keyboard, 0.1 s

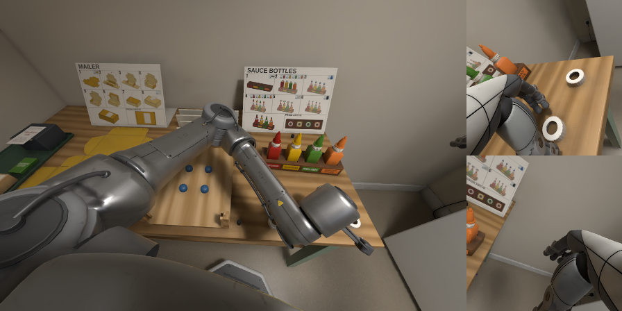R 571 284 234, 0 100 0, 33 0 94, 104, tips 9 -10 133, 25 112 135, 6 113 135, -11 113 131. L 266 492 187, 0 100 0, -69 0 -72, 60, tips 12 -13 135, 26 -89 136, 7 -89 136, -11 -43 71. Base. Camera 531, 0 75 66, 100 0 0

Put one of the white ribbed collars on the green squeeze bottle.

L> f5 x8 thumb 0 -1 0 index 0 1 0
